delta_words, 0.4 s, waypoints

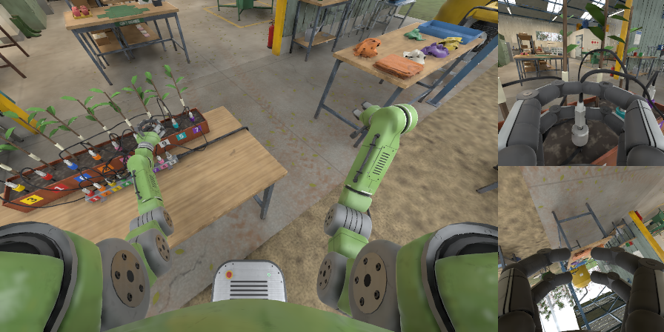R 473 438 538, 36 57 74, -65 -41 63, 24, tips 18 -20 131, 18 20 130, -18 20 131, -18 -20 131. L -476 552 651, -10 -6 99, 100 0 10, 0, tips 19 6 131, 18 -5 130, -18 -12 130, -18 11 127. Base. Head 0 55. Camera 1520, 0 82 57, 100 0 0

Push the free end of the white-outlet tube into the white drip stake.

R right 1 tipaway 0t500499500i500501500m500500500r500499500 L right 1 down 15 near 2 tipaway 0t499476477i500535464m500535466r500467473 B500500500
